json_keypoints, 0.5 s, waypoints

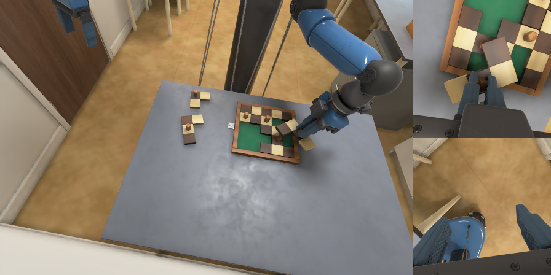R 471 -350 170, 14 -4 -99, -5 -100 4, 94. L 321 370 77, 13 -24 -96, -87 -49 1, 14. Base. Camera 780 282 580, -46 -23 -86, -54 84 6
{"right": {"points": [454.0, -344.5, 289.2, 473.9, -292.7, 168.4, 467.8, -406.5, 172.5]}, "left": {"points": [305.5, 398.6, 192.6, 306.3, 361.7, 77.2, 335.5, 378.3, 77.0]}, "base": [0.0, 0.0, 0.000]}

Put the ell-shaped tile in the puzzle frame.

{"right": {"points": [454.0, -344.6, 289.2, 473.9, -292.9, 168.4, 467.7, -406.7, 172.5]}, "left": {"points": [308.2, 384.5, 193.1, 302.1, 351.1, 77.6, 321.9, 353.8, 77.5]}, "base": [-0.2, -0.1, -0.001]}
